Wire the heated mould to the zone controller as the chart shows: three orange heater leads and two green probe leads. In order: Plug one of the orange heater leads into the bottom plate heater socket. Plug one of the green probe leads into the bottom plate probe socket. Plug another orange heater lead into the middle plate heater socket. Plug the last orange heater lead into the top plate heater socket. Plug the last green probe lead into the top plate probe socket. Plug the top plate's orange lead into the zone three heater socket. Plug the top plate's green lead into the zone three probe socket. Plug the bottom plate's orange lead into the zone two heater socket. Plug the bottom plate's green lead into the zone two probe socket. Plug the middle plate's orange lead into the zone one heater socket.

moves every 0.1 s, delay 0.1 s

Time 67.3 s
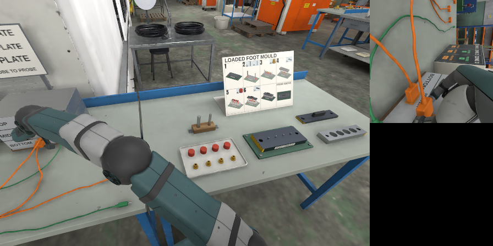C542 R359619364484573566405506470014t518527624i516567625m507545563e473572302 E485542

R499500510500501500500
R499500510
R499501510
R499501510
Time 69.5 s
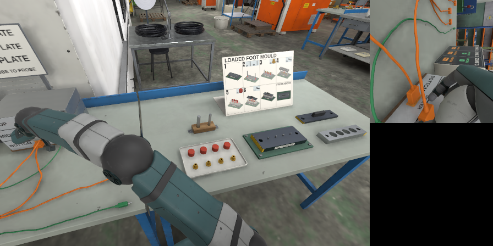C542 R360620361483573566405506469026t517518624i515576625m506543571e475569300 E485542

hold
R500500501
Rt499505500i500495500
hold
Rt500505500i500494500
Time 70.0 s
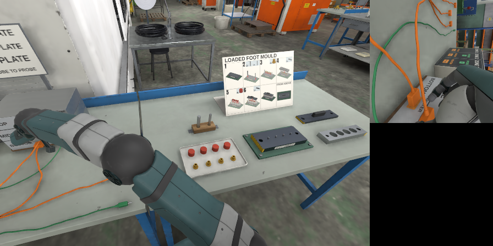C542 R360620361483573566405506468023t515520625i515574626m507543574e475568300 E485542

Rt500505500i500494500
Rt500504500i500494500
Rt500505500i500494500
Rt500499500i501494500
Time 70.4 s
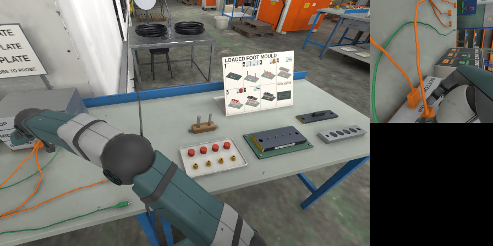C542 R360620361483573566405506468014t515526625i515566626m507543574e475569300 E485542

Ri501494500
Rt500502499i500498499
Rt500509498i501493497m500500499
R501500501t501515496i502488495m500500497
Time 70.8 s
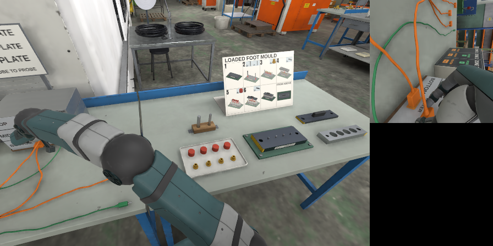C542 R360620361483573566405506468012t515525625i516562626m507543574e475568300 E485542

Rt501517496i503484495
Rt500513497i502487496m500500497
R501500503t500514496i502485495m500500497
R500500505500501500500m500500497
